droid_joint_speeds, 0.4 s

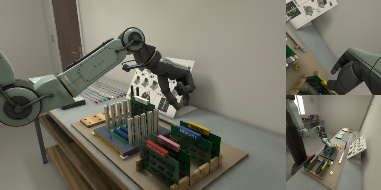R joints 1 15 103 -16 -73 -15, 682 -72 191, 9 -41 -91, 99 9 6, 9, tips 19 36 148, 21 76 150, 8 52 89, -14 48 80. Torso joints 785. Base. Camera 236 -585 447, 48 82 -32, 86 -51 -4

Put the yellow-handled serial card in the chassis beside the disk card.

[0.15, -0.05, -0.32, -0.25, 0.53, -0.07, 0.92, 0.000, 0.000, 0.000, 0.000, 0.000, 0.000, 0.000, 0.000, 0.000, 0.000, 0.000, 0.000, 0.000, 0.000, 0.000, 0.000]
